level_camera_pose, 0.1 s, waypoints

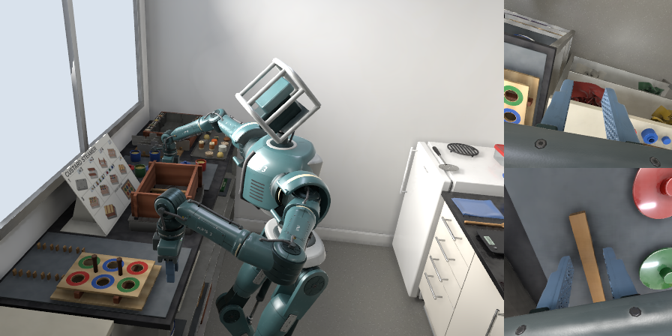R -343 1009 1909, 0 100 0, 9 0 100, 36. L -159 751 889, 0 100 0, -4 0 -100, 34. Base. Camera 1838, 3 44 90, 100 -6 0
R414752727500600500509500600036 L460688472500600500496500400034 B500500500

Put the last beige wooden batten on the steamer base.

R414754727500600500509500600036 L460688472500600500497500400034
